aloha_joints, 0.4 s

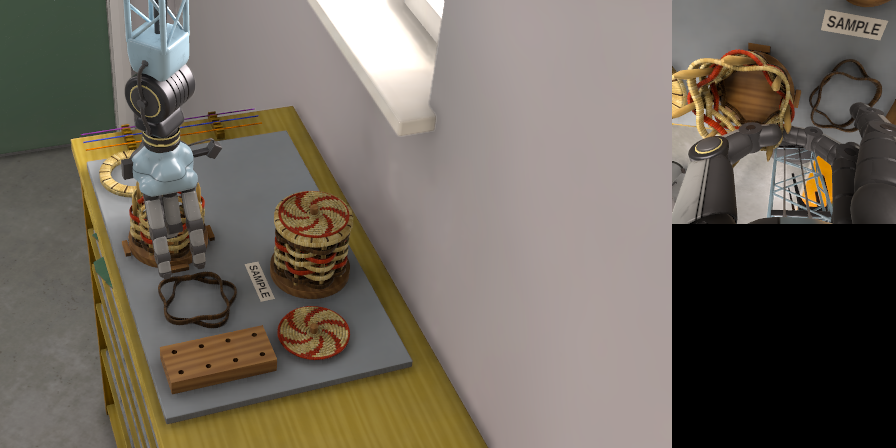R joints -11 63 -1 117 64 1 38, 553 98 104, -2 1 -100, -2 -100 -1, 0, tips 0 -15 158, 30 95 176, 0 9 160, -30 102 174. Torso joints 857. Base. Camera 119 -1235 1315, 38 66 -65, 89 -45 7
[-0.197, 1.106, -0.010, 2.040, 1.117, 0.026, 0.670, 0.00, 0.000, -0.015, 0.158, 0.030, 0.095, 0.176, 0.000, 0.009, 0.160, -0.030, 0.102, 0.174, 0.857, 0.000, 0.000, 0.000]

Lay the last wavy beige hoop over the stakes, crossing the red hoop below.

[-0.194, 1.053, -0.006, 2.081, 1.073, 0.015, 0.626, 0.14, 0.000, -0.026, 0.158, 0.030, 0.113, 0.166, 0.000, 0.021, 0.160, -0.030, 0.117, 0.164, 0.857, 0.000, 0.000, 0.000]
